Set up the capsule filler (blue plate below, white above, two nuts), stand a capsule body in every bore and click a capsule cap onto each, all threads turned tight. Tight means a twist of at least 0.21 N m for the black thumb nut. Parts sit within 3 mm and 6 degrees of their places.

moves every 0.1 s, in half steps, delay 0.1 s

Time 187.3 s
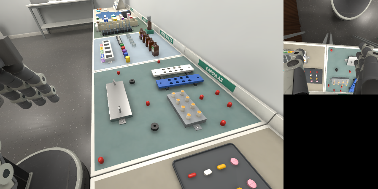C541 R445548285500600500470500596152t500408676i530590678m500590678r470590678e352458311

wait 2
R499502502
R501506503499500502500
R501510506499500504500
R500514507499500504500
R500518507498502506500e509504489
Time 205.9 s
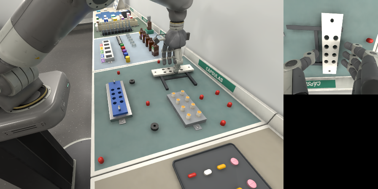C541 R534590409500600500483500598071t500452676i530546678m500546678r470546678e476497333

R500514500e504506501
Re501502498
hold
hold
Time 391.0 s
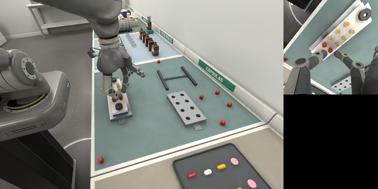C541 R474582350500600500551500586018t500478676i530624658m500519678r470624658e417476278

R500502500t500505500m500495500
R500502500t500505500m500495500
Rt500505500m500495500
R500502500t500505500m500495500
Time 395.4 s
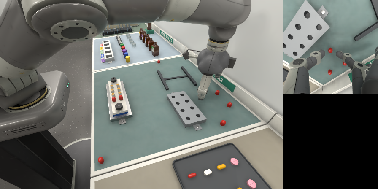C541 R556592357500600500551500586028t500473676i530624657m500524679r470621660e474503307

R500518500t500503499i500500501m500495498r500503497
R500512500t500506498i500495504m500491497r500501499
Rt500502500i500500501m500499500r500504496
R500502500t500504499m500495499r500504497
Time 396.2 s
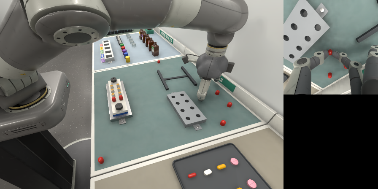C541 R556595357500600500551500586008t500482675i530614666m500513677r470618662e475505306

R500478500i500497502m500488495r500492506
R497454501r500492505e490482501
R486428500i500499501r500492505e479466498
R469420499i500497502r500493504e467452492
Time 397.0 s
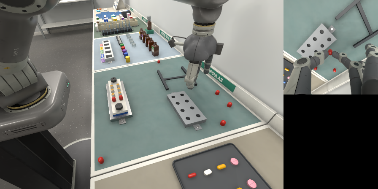C541 R543579357501600500551500586008t500482675i530605672m500513677r470601674e463492301

R395500499e438464463
R395500499e437466468
R393500498i500496502r500498500e435468471
R394500497e434470473
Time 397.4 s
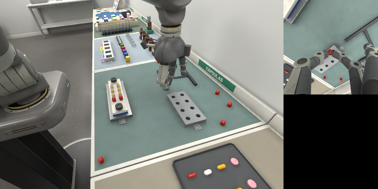C541 R517578357501600500551500586008t500482675i530602673m500513677r470597676e449483293

R396500498i500496502r500498501e435474476
R395500499e435478476
R395500499e435482476
R396500498e435488476
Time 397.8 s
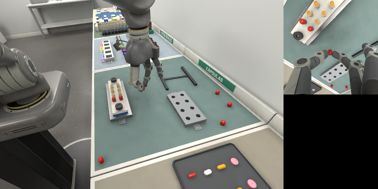C541 R493578356501600500551500586008t500482675i530598675m500513677r470595676e433476287

R396500498e436494474
R400500498e441500470
R419500499
R441502499
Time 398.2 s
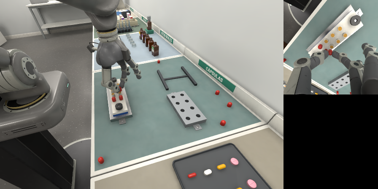C541 R471578356501600500551500586008t500482675i530598675m500513677r470595677e418474281

R468500501
hold
hold
hold
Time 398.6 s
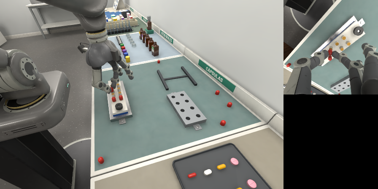C541 R465579356500600500551500586008t500482675i530598675m500513677r470595677e413475278

R502506501
R503512502
R503516502
R500516500
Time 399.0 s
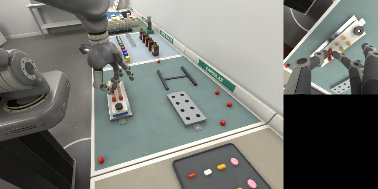C541 R465580356500600500551500586008t500482675i530598675m500513677r470595677e415475279

R500514500
R500512500
R500514500
R500512500
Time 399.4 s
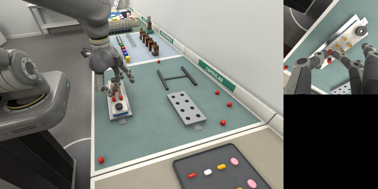C541 R465584356500600500551500586008t500482675i530598675m500513677r470595677e416475280

R500506500
hold
R500500500
hold
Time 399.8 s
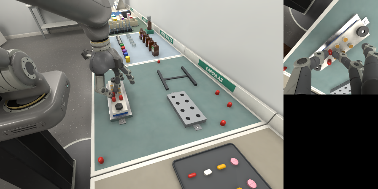C541 R465585356500600500551500586008t500482675i530598675m500513677r470595677e417475280

Rt500506498i500499500m500491497
Rt500502499m500497499
R500500500500498500500t500499500i500501500m500501500
R500498500t500498500i500501500m500502500
R500494500500500500500t500497500m500503500
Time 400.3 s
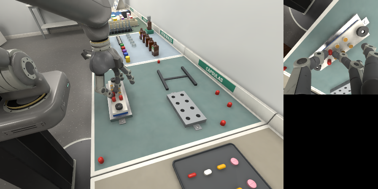C541 R465585356500600500550500587010t500481675i530597675m500514677r470595677e417475280

R498486499500502500500t500495500m500504500
R498480499t500495500i500513492m500506500r500515492
R497486501t500497500i500516490m500506500r500519490
Ri500516490r500518489
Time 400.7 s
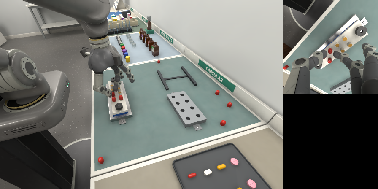C541 R465583356500600500551500586017t500477675i530598675m500517677r470595677e415475279

R500500500t500499500i500516489r500513490
Ri500512491m500501501r500510492
Rt500503501i500509493m500497501r500510491
R500502500t500504500r500507494
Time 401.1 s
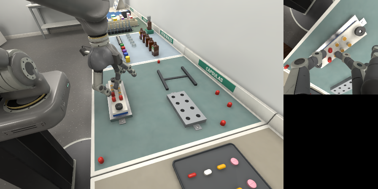C541 R465581356500600500551500586024t500475675i530621661m500523678r470618663e415475279

Rt500505500m500495500
R500502500t500505500m500494500
Rt500505500m500494500
R498502499t500505500m500494500
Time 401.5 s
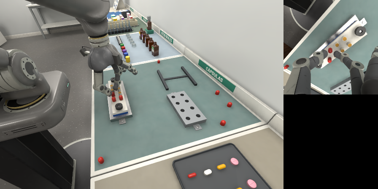C541 R465582356500600500551500586015t500480676i530623658m500518678r470624657e415475279

Rt500505500m500494500
R500502500t500505500m500494500
Rt500505500m500494500
R500506500t500505500
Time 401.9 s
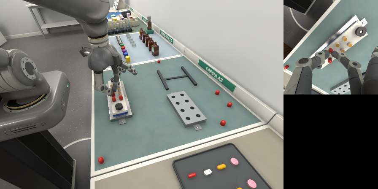C541 R465582356500600500551500586002t500485676i530623659m500511679r470624657e415475279

R500512500t500505500m500499499
R500516500t500504498i500500499m500491496r500498502
R500520500i500499501r500496503
R498520499i500499501r500496504
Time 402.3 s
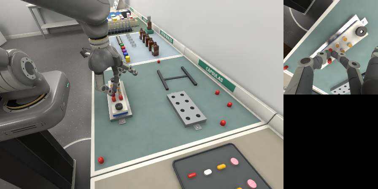C541 R465583356500600500551500586000t500489676i530623659m500510678r470624657e416475279

Rr500496504
hold
hold
R498506499t500502500m500496499r500499500
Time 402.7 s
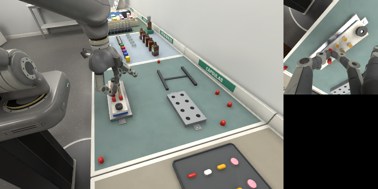C541 R465584356500600500551500586000t500488675i530621660m500509678r470620661e416475280

R498498499t500501500m500499500r500502498
R498492499t500499500m500502500
R501484503t500497500m500503500
R513482521500504500500t500495500m500506500
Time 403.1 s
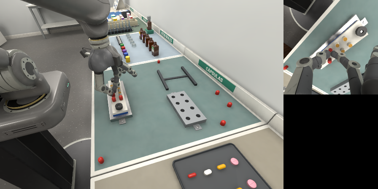C541 R465583356500600500551500586000t500487675i530621660m500510678r470620661e415475279

R527484539500508500500t500486500i500502498m500514500r500502498
R539490560500510500500t500479500i500503498m500521500r500503498
R547496574500512500500t500483500i500503497e557466584
R551500579500514500500r500502498
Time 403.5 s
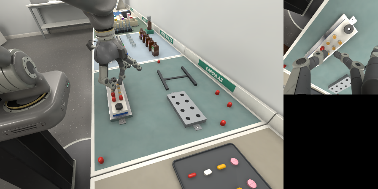C541 R470579364500600500555500583023t500476675i530622660m500522678r470622659e422472287

R549500578500514500500t500495500e550478584
R548500573501514498500e548488575
R548498573501512498500
R547500574503512499500
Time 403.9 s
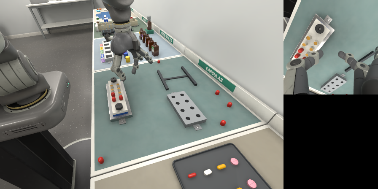C541 R481579381499600499564501577044t500465675i530624657m500533678r470624657e435467306

R550500577503514499500
R551500579501514498500
R553500583501514498500e562530558
R556500585501516498500e561534560
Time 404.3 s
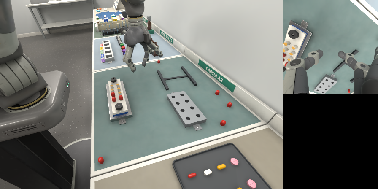C541 R492579398499600499572501570045t500465675i530624657m500533678r470624657e449470320

R558500587501516498500e558536565
R557500588502514497500e553538569
R557502588502514497500e546542572
R557502588501516498500e541546575
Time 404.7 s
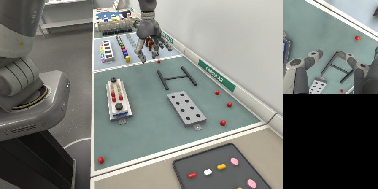C541 R505579418499600500579501561045t500465675i530624657m500533678r470624657e462479335

R554510584501516498500e537548578
R550524577501514498500e533552573
R533538551501508498500e527544549
R516548523e518530519
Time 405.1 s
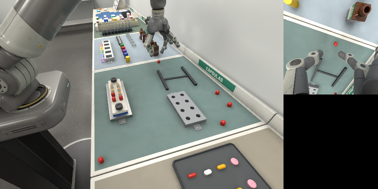C541 R516581435499600500585501552045t500465675i530624657m500533678r470624657e471490353

R505534503502500497500e510516499
hold
hold
hold
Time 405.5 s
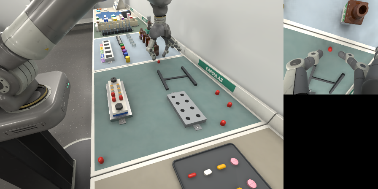C541 R519589440500600500587500550045t500465675i530624657m500533678r470624657e473495356

R499512497t500502500m500498500
R499522497t500510500m500489500
R499526497t500511500m500488500
R500524500t500511500m500488500
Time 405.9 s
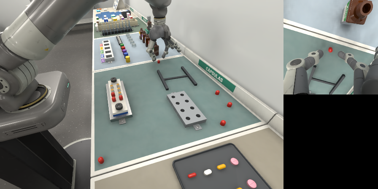C541 R519591439500600500587500550040t500467675i530624657m500530678r470624657e474495355

R500518500t500511500m500489500
R500512500t500509500m500495500
Rt500504500m500495500
Rm500499500
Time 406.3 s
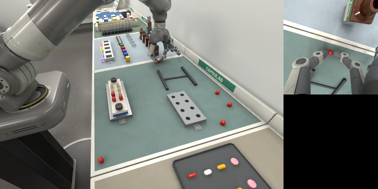C541 R519595439500600500587500550013t500480676i530624657m500517678r470624657e475497356

Rt500502499i500499501m500494498r500499502
Rt500506498i500493506m500489496r500495505
Rt500508497m500485494r500493506
R500496500i500492506r500493506
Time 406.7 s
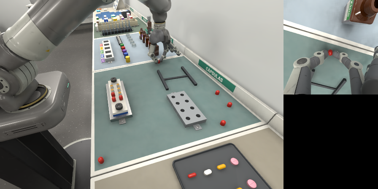C541 R519595439500600500587500550010t500481675i530621660m500514678r470622659e475497356

R500476500t500509497i500492506r500492506
R499452497i500492506r500492506
R493428486500498500500i500492505r500492506
R482422469500496500500i500492505r500492505e473454468
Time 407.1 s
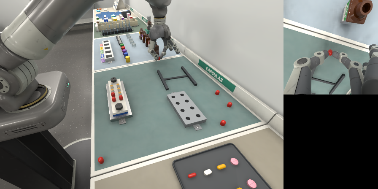C541 R519588439500600500587500550009t500482675i530612667m500514678r470613667e473494355

R467448442500490500500i500492505r500492505e472452441
R453482418499484502500i500492505e467452423
R447498407499484502500i500492504r500494503e462454420
R445500406499484502500e455456420
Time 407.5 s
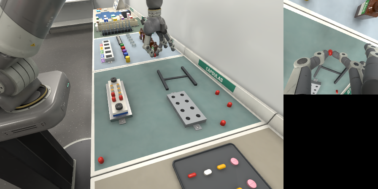C541 R510579425501600500582499558009t500482675i530602673m500514678r470604672e466483343

R445500406499482502500i500496502r500496502e450460423
R447500407499482502500i500496502r500496502e445462427
R447500407499484502500e440466431
R447500407499484502500e434466437
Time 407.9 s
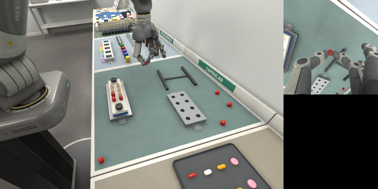C541 R500579406501600500574499567009t500482675i530597676m500514678r470600674e455474325

R451500412499484502500i500499500r500497501e427466451
R455500420499486502500e430472458
R456500425499486502500
R459500427499486502500
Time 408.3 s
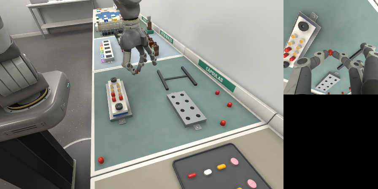C541 R487579385501600500565499576009t500482675i530594676m500514678r470595676e438466313

R459502427498488503500e456504437
R456502425498488503500e470528408
R457500421499486502500e472548387
R461498428499486502500e467544406
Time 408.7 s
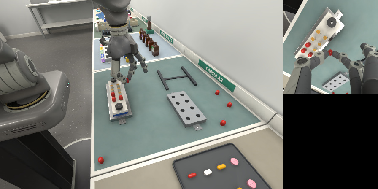C541 R478579368501600500556500583009t500482675i530594676m500514678r470595676e427467297

R467500445499490502500e461528440
R481500468499494502500e474512471
R493500488
hold
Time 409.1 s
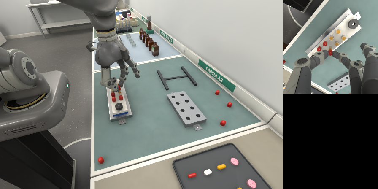C541 R471579357500600501550499586009t500482675i530594676m500514678r470595676e418474282

hold
R502504501
R502512501
R502516501
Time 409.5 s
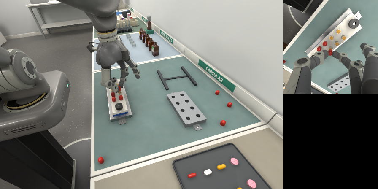C541 R472579358500600500550500586009t500482675i530594676m500514678r470595676e419474282

R500514500
R500512500
R499512502
R499514502
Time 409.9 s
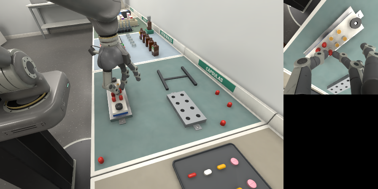C541 R472582358500600500550500586009t500482675i530594676m500514678r470595676e421474283

R500512500
R500506500
hold
hold
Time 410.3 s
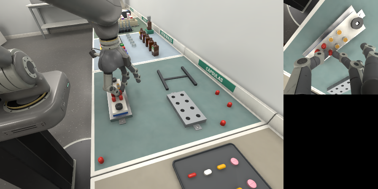C541 R472585358500600500550500586009t500482675i530594676m500514678r470595676e422474283

hold
Rt500505499m500494498
Rt500499500m500499500
R500498500t500499500m500501500
R500494500t500497500m500502500
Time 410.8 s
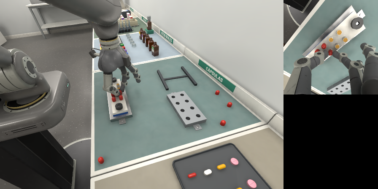C541 R472585358500600500550500586011t500481676i530594676m500515678r470595676e422474283

R500486500t500496499m500504499
R500480500t500494500i500509496m500507500r500508496
R500486500t500496500i500517491r500517491
Ri500517491r500517490
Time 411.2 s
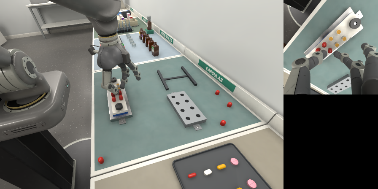C541 R472582358500600500550500586018t500477675i530596676m500518678r470596676e421474283

R500500500i500516489r500516489
Ri500514489r500514489
Rt500504500i500512490m500496500r500512491
Rt500505500m500495500
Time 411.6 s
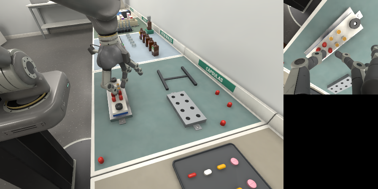C541 R472581358500600500550500586024t500475676i530619661m500522678r470619661e420474283

R498502499m500495500
Rt500505500m500495500
R500502500t500505500m500495500
Rt500505500m500495500
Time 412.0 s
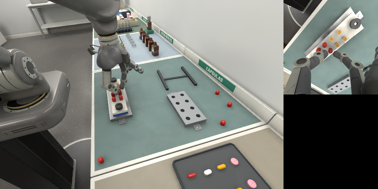C541 R472582358500600500550500586013t500481676i530624657m500516678r470625657e420474283

R500502500t500505500m500495500
Rt500505500m500495500
R500502500t500505500m500495500
R500506500t500505500m500495500
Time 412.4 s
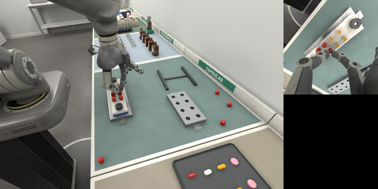C541 R472582358500600500550500586001t500486676i530624657m500511678r470625657e420474283

R500512500t500501500m500499499
R498516499t500504498i500498502m500492496r500499501
R498520499i500496504r500497502
Rt500503499i500495505r500497503
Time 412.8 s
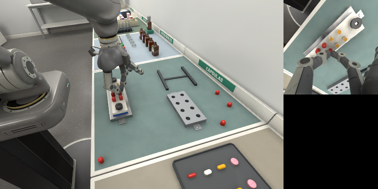C541 R472583358500600500551500586000t500489675i530624658m500510677r470624657e421474283

R498516499i500495504
Ri500499501r500496503
Rr500498502
R498514499t500502499i500503498m500494498
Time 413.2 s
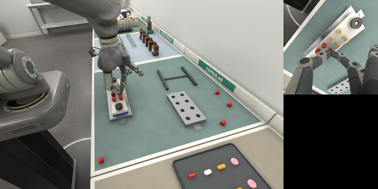C541 R472584358500600500551500586000t500489675i530617663m500510677r470620661e421474283

R498506499t500501500i500501500m500498500r500502498
R498498499t500499500i500498501m500501500
R497490501t500498500m500502500
R503484499500502500500t500497500i500499501m500504500
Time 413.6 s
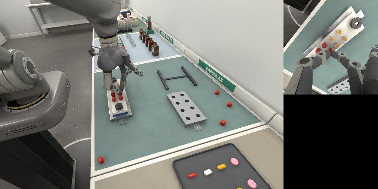C541 R472583358500600500550500586000t500488675i530617664m500511678r470618663e421474283

R523482491500510500500t500493500i500504497m500507500r500505496
R544484484500522500500t500484501i500506495m500515501
R570490474500534500500t500480501i500506495m500519501
R589496468500542500500i500505495r500505496
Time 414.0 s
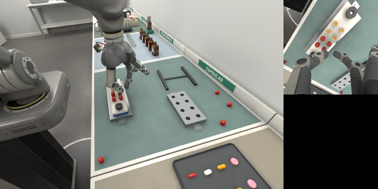C541 R479579355500600500561500580019t500478675i530618663m500521678r470620661e420473284

R598500464500548500500i500505496m500509500e540502519
R599500463498548499500i500505496r500503497e544508517
R597500463498548499500t500498500e545512516
R598500464499548497500i500504496r500503497e549514513
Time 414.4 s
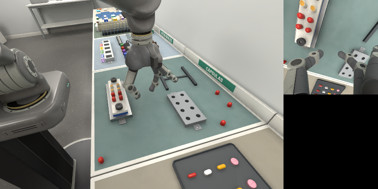C541 R500579347499600500585501553043t500466676i530622660m500533678r470622659e428474288

R599500463499548497500r500504496e552518513
R599500463499546497500e552524513
R598500464499546497500e554528512
R598500464498548499500e556530513
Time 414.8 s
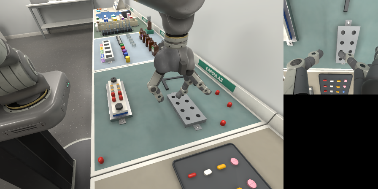C541 R522579339499600500598501518044t500465676i530624657m500533678r470622660e440478291

R598500464498548499500e558534517
R598500464499548497500e557538519
R598500464499548497500e558540522
R597502466499546497500e560544525
